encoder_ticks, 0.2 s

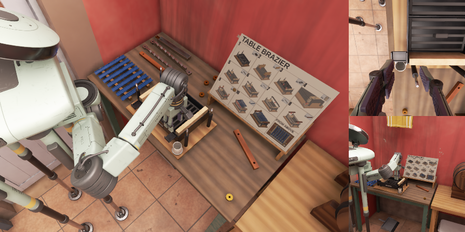R joints 102 111 -65 126 121 -97 -75, 513 -177 194, 0 0 -100, 96 27 0, 48. Torso joints 619. Base. Camera 281 -621 1022, 25 48 -84, 89 -46 0
3203,3307,1311,3476,3427,947,1192,48,619,0,0,2048

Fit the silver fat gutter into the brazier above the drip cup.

3093,3315,1308,3477,3431,955,1297,50,620,0,0,2048
